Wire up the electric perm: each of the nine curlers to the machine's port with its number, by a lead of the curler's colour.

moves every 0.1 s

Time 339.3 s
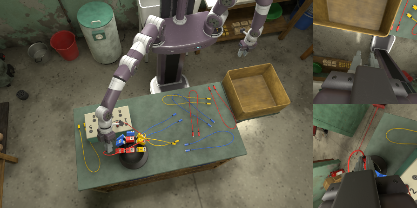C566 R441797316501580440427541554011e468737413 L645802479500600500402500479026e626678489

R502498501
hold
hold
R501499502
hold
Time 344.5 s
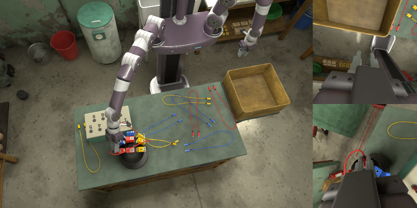C566 R448806318498578438427541555011e472731413 L645802479500600500402500479026e626678489

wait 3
R500498502
R500498501500500500515
R501498501
R501498501499500499500
hold
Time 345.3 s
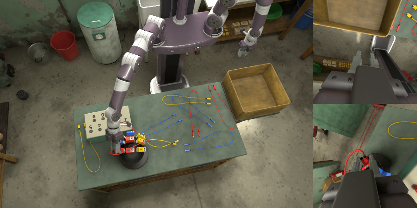C566 R449806318498578438427541554026e472731413 L645802479500600500402500479026e626678489

hold
hold
R501493505
R501484513
R503474522
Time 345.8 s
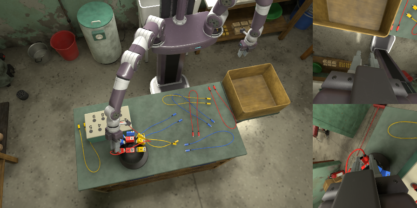C566 R448803320498578437427542554026e472726414 L645802479500600500402500479026e626678489

R506467529501500500500
R513463535503500499500
R524465540505501498500
R537475539507501497500
R550490533509501495500
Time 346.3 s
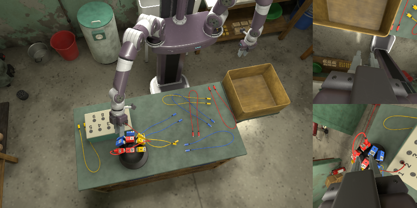C566 R458786338499581442429541557026e478700426 L645802479500600500402500479026e626678489

R557505525510502495500
R560517518510502495500
R560526512510502495500
R558530508509502496500
R556533505508501496506
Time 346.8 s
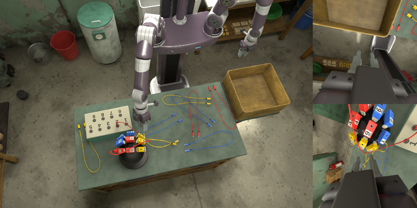C566 R486794346504589455434536566026e493697424 L645802479500600500402500479026e626678489

R555535503507501496500
R553537502507501496500
R551538502507502496500
R550541501507502495500
R548543500507501495500
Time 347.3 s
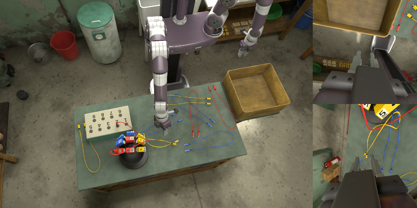C566 R518817347509595469439530574032e507712414 L645802479500600500402500479026e626678489

R545545500506501496500
R542548501506501496500
R536547501505501496500
R527545501504501497500
R517539501502501498500
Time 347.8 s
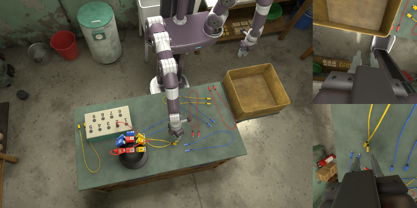C566 R538842348513597480442524578032e518738409 L646802479500600500402500479026e626678490

R509533501
R504522500
R501509500
hold
hold
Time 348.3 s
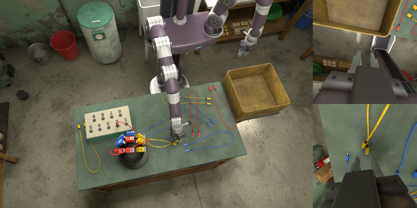C566 R541852348514597480443524579032e520748409 L645802479500600500402500479026e626678490

hold
hold
R498499500
hold
hold
hold
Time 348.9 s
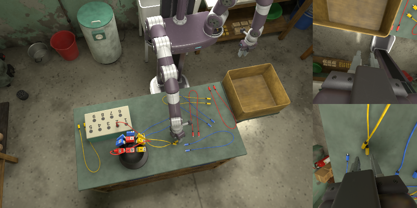C566 R541852348514597480443525578032e520748409 L645802479500600500402500479026e626678489

R499501500500500500492
R499503500
R499504501500501500500
R499505501
R500505501
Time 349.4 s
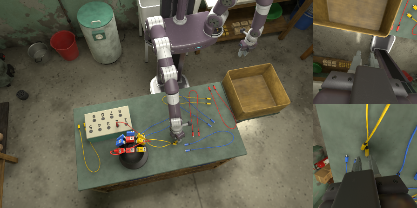C566 R541854348514597480444524579024e520751409 L645802479500600500402500479026e626678489

R500505501500501499500
R500504500
R499505500500501500500
R499505501
R499504501500501500500
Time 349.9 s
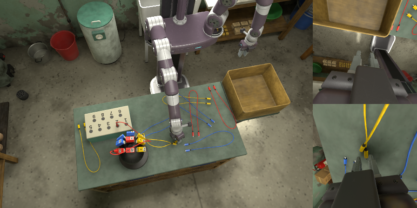C566 R541858348514597480445524580024e520754409 L645802479500600500402500479026e626678489

R499504500
R500504500
R500504501
R499503501
R499503501
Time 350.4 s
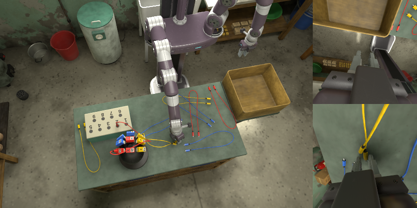C566 R541860347514597480446524580024e519758410 L646802479500600500402500479026e626678489

R499504501
R499504501
R499503501
R500503501
R500499501
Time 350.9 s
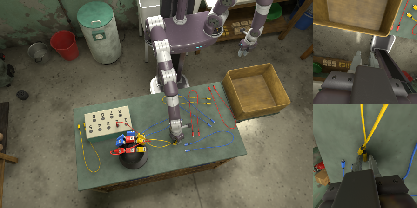C566 R541862348514597480446524580024e519760410 L645802479500600500402500479026e626678489

hold
hold
hold
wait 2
R499500500500500500476
hold
